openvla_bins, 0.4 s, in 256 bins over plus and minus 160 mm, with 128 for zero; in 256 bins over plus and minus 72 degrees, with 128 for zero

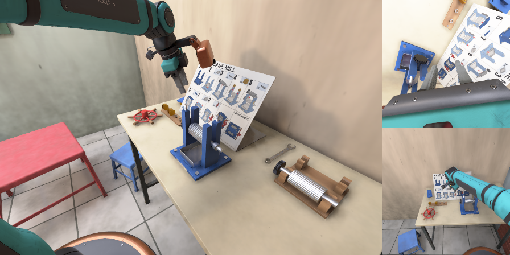R -28 -155 649, 32 67 67, 17 -73 66, 42. Camera 448, -1 -84 -54

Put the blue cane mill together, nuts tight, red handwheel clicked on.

96 139 205 117 103 103 98
